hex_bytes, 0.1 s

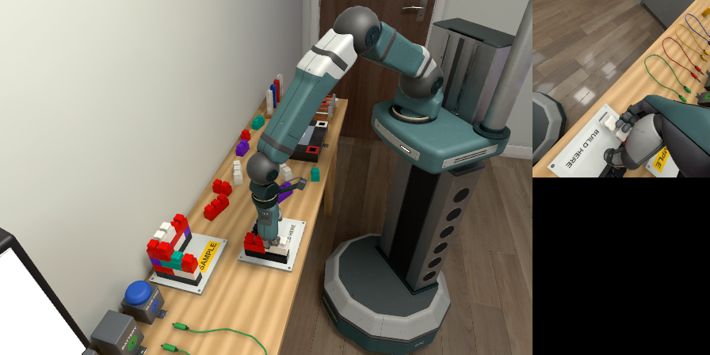R -13 719 655, 18 80 57, -24 60 -76, 41, tips 15 18 124, 21 73 126, 4 74 125. Base. Camera 845, -4 63 77, 100 6 0

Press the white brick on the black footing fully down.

8007FC7FD8008008007A78008008007FC80D803800800800800800800
